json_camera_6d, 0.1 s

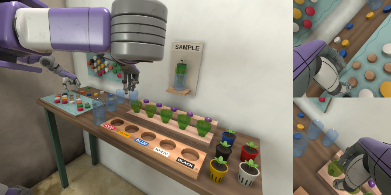R -82 -37 696, -3 93 36, 32 -33 89, 32, tips 15 23 124, 23 71 126, 6 70 125, -10 40 66. L -495 -51 998, -4 93 36, -82 18 -54, 36, tips 15 -22 124, 24 -73 125, 6 -73 125, -10 -41 66. Base. Camera 1189, 4 -93 -36
{"right": {"position": [-0.082, -0.037, 0.696], "rotation": [-0.947, -0.145, 0.286, 0.319, -0.333, 0.887], "gripper": 0.032, "thumb": [0.015, 0.023, 0.124], "index": [0.023, 0.071, 0.126], "middle": [0.006, 0.070, 0.125], "ring": [-0.010, 0.040, 0.066]}, "left": {"position": [-0.495, -0.051, 0.998], "rotation": [0.570, 0.318, -0.758, -0.821, 0.175, -0.544], "gripper": 0.036, "thumb": [0.015, -0.022, 0.124], "index": [0.024, -0.073, 0.125], "middle": [0.006, -0.073, 0.125], "ring": [-0.010, -0.041, 0.066]}, "base": [0.000, 0.000, 0.000]}

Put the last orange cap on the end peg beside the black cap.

{"right": {"position": [-0.082, -0.036, 0.697], "rotation": [-0.947, -0.145, 0.286, 0.319, -0.332, 0.888], "gripper": 0.032, "thumb": [0.016, 0.023, 0.125], "index": [0.023, 0.071, 0.126], "middle": [0.006, 0.070, 0.125], "ring": [-0.010, 0.040, 0.066]}, "left": {"position": [-0.484, -0.060, 1.037], "rotation": [0.685, 0.288, -0.669, -0.727, 0.220, -0.650], "gripper": 0.037, "thumb": [0.015, -0.021, 0.124], "index": [0.024, -0.073, 0.125], "middle": [0.006, -0.073, 0.125], "ring": [-0.010, -0.041, 0.066]}, "base": [0.000, 0.000, 0.000]}
